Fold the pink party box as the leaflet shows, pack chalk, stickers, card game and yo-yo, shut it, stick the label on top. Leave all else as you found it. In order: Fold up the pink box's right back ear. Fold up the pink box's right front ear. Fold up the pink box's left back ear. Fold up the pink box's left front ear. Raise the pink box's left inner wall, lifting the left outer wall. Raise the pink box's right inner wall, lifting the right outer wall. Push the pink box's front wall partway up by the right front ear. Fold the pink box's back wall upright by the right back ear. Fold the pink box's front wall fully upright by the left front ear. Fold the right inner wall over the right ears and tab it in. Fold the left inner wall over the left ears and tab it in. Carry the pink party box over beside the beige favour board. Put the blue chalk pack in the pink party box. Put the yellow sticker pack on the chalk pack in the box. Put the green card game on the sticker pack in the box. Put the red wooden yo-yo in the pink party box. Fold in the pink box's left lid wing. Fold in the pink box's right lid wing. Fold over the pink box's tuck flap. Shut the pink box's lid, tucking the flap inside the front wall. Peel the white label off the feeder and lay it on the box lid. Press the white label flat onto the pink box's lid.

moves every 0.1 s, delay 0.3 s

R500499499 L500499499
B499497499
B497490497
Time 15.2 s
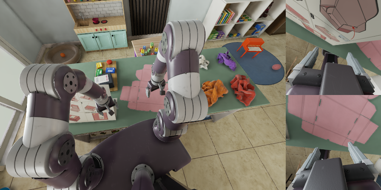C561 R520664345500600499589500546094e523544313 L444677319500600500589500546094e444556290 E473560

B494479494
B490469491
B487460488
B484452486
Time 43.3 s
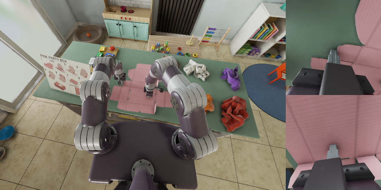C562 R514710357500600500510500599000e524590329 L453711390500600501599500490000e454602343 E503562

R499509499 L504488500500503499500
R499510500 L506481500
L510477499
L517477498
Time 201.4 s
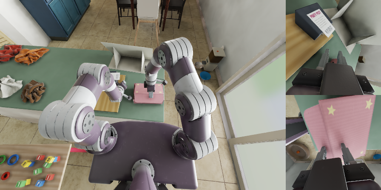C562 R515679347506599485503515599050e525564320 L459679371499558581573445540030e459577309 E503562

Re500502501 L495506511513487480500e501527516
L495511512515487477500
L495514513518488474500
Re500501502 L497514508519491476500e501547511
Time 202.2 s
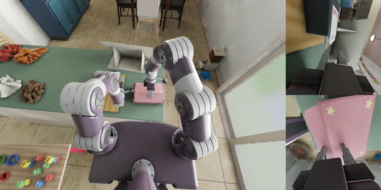C562 R515678347506599484504516599050e525563320 L454684382491524597502403525030e459601319 E503562

hold
L501499499501500499500
hold
hold
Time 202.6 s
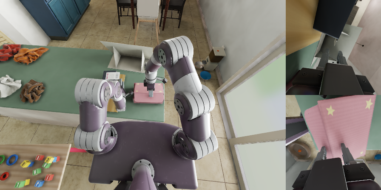C562 R515678347506599484504516599050e525563320 L454687382490502599480402500030e460617319 E503562

L500496499492501508500
L501492499484502515500
L501488498481503518500
L502486497481504519500
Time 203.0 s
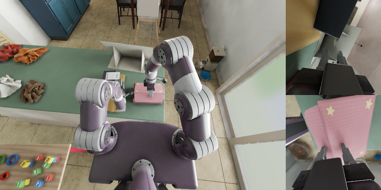C562 R515678347506599484504516599050e525563320 L454687382490502600479402499030e460618319 E503562

L504485492481507523500
L506484488482511526500
L507486486484513525500
L507490487486513522500
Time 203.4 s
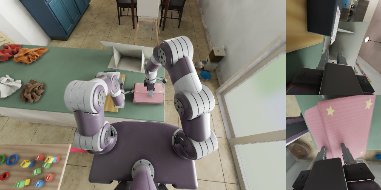C562 R515678347506599484504516599050e525563320 L454683381491525596504403525030e459600319 E503562

L507493487487513520500
L507495487487514520500
L508497485489517521500
L508499484491520523500
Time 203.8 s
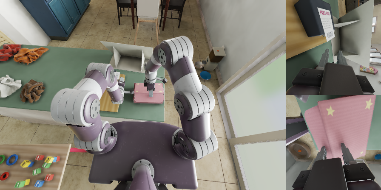C562 R515678347506599484504516599050e525563320 L457678376495545589542420543030e460584315 E503562

L509500482492523524500
L509500482492524524500
L510500481493523521500
R501499500 L510500482493521518500
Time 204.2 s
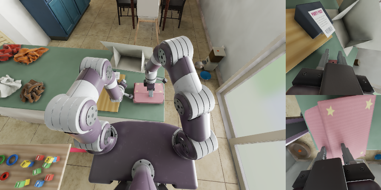C562 R515678347506599484504516599050e525563320 L460677370499558581574446540030e460575313 E503562

R501495500503500501500 L510500481494521516500
R502491500507500502500 L510502480493521514500
R504485501509499503500 L511507478490516510500
R505479502510499503510 L511513480486509504500
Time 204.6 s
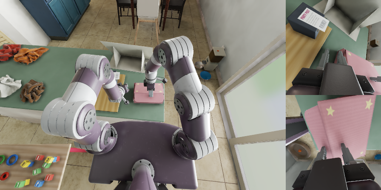C562 R515678347506599484504516599050e525563320 L464677363505568573596477514030e460569310 E503562

R505475504511499504500 L508518497485501496500
R505474504512499504515 L504521514486496490510
R505475504511500504500 L507518514492496492500
R505478503511500503506 L513513505497499497514
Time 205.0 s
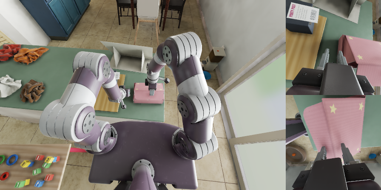C562 R516672348502600496502504600052e528556315 L469681354511579560599491493030e461566309 E503562

R504482501510499503500 L511509499
R503487500507499502511 L505507498
R501494500504500501500 L501506499
L500506500
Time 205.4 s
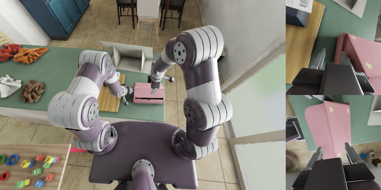C562 R518661350496599514502486599073e533546305 L473689358517585549598481498050e461571316 E503562

R500500500 L500506499
L500507499
L499509499
L499510499
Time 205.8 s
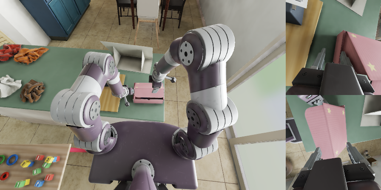C562 R519658351494598521501479598084e534544302 L474692359518585550598481498050e462574318 E503562

hold
hold
hold
hold
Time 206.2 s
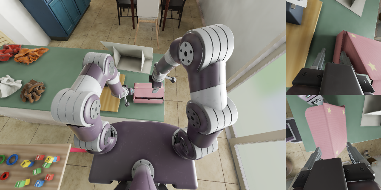C562 R519658351494598521502479598084e534544303 L474692359519584551598479498050e461575319 E503562

hold
R500500503
hold
hold
R500500501
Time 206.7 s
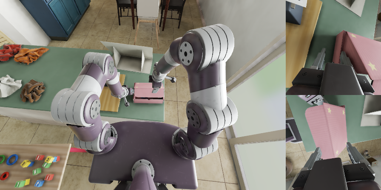C562 R519658351494598521501479598084e534544303 L474692359520584551598478498050e461575319 E503562

hold
R500501501
R500513501501500501500 L499510499499499502500
R500527501504500501500 L499510499499499499500
R501528502506499501500 L499511499499500498500
R500519502508499502494 L500511499498500498500
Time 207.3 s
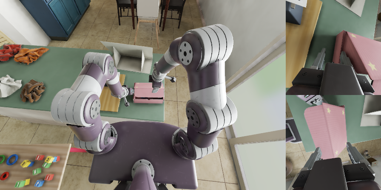C562 R519659352494598521502479598084e534544304 L474692359520584551597478498050e461575319 E503562

R500512504510499503500 L500510499498500500500
R501512505511500502500 L499509499499500502500
R501512506510500501500
R501508504506499501500 L500509499
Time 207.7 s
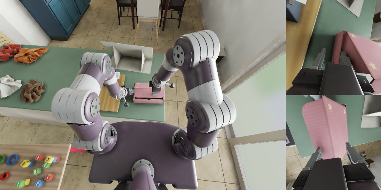C562 R519669352490595530501470595078e533550308 L474692359526582550596470498050e459576320 E503562

Re523539435
Re522536435
R500501502502500500491
R500503503505499501500
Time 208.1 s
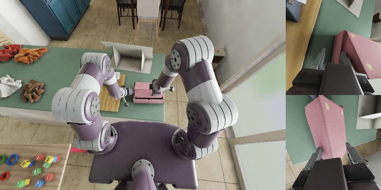C562 R519673354488591540502460591078e532555310 L474692359527582551595470498050e458576321 E503562

R497504503506498503500
R498505504507499503483
R501507502511499502500
R502511497515498502489
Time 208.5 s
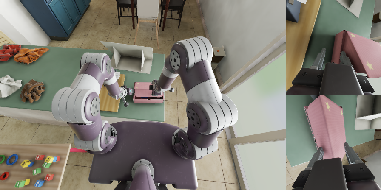C562 R519674354487589544501456590070e532556310 L474692359527582551595470498050e458576321 E503562

R501512494516498503500
R501512494515498503500
R501513495513498502500
R500516496511498502500
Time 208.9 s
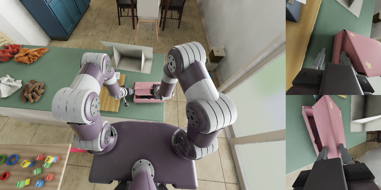C562 R519677353483579558501441581042e531561313 L474692360527582551595470498051e458576321 E503562

R500515498
R500511500502500500500
R500508500501500500500
R500507500
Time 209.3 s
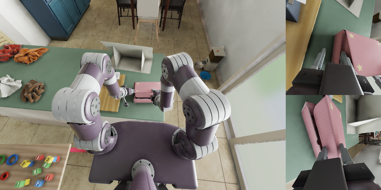C562 R519683350478567571501428569042e528574317 L474692359527582551595470498051e458576321 E503562

hold
hold
R500501502
hold
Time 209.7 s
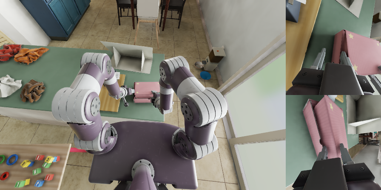C562 R519686349478566572501427568042e527580318 L474692360527582551595470498051e458576321 E503562

hold
R500503498487501497500 L499503498498498504500
R501504493475502494506 L497496497498496505500
R501507489472502494500 L492489498499497508500
R501510487474502495512 L487482497501500510500
R500510489480502495500 L490476487506505512500
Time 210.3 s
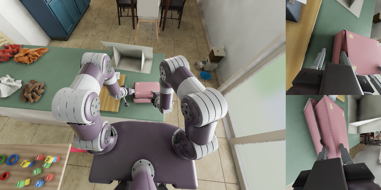C562 R519686349480571567500431573042e528577318 L474692359526582550596471499050e459576320 E503562

R500512491485501496500 L495473481511508513490
R500514495491500498500 L494477494514503508500
R501514498 L490483512515495500490
R500509499 L489490520512487493500
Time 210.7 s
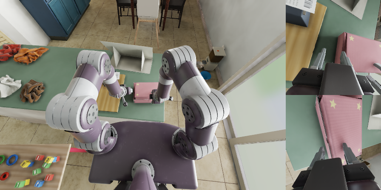C562 R519690344488592538498462592060e528568316 L470685356515584553599484498050e460568312 E503562

L490495519508483489500
R500502499e498502506 L494498511505488491500e499505502
Re499502505 L498499503502495497500e500503501
hold
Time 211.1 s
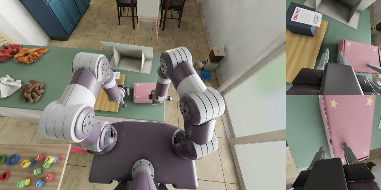C562 R519695343490595531498469595061e527571319 L466678359509572569599487501030e460567309 E503562

L501500499500499500500
R500495499497500500500 L498499506503494494500
R500486499495501499500 L494499513505486488500
R499476502488501497500 L492498516506480483500
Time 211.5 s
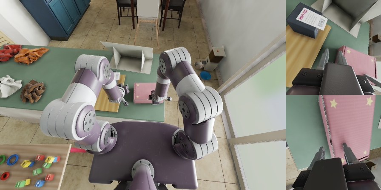C562 R519696343490595531498468595060e526572320 L464678362506569572597479512030e460570310 E503562

R499469503480501494500 L491498516507478480500
R499469511475501492500 L491499515508478478500
R496472523472500490495 L492499515508478476500
R495480522477499493500 L492500515509480477500
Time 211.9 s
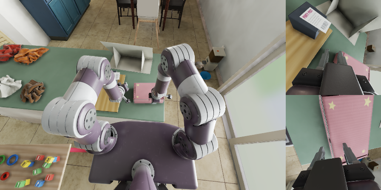C562 R519690343493597522498477597060e527566317 L462678366503564577589463527030e460573311 E503562

R498490511489500497494 L493502514511483479500
L494503511512486481500
L494504509513487481500
L494508511515488478500
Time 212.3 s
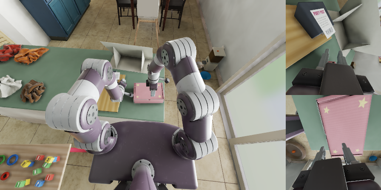C562 R518679351505599486498514599055e527565321 L459678373497554584558433545030e460578314 E503562

L494513513517487474500
L495515510518489475500
L498514505519493479500
L500512500519496482500
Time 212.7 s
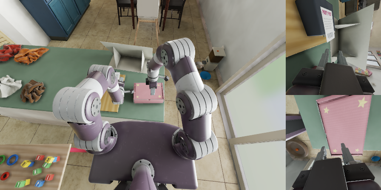C562 R518679351505599484498516599049e527565322 L456680379493538592525411538030e459590317 E503562

L500509498519498483500
L500505498515499488500
hold
L501500499502500499500
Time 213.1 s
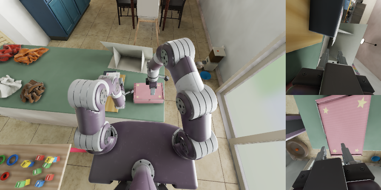C562 R518679351505599484498516599049e527565321 L454687382490514599490401513030e460610319 E503562

L501499499
hold
hold
hold
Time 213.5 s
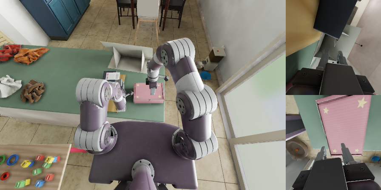C562 R518679351505599484498516599049e527565322 L454688382490501600479402499030e460619318 E503562

hold
R500499498
R500499497
hold
R501499498
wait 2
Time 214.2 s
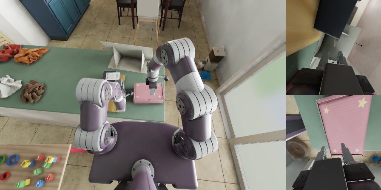C562 R518679351505599484498516599049e527565321 L454688382490501600479402499030e460619318 E503562

L495500510
L490501520500500500494
L489501520
L492501516
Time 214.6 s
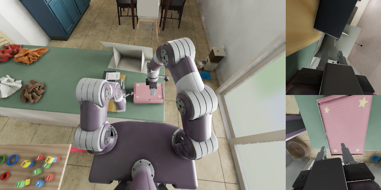C562 R518679351505599484498516599049e527565321 L454688382490502600479402499030e460619318 E503562

L496501510
L498500504
L499499501
L500499500
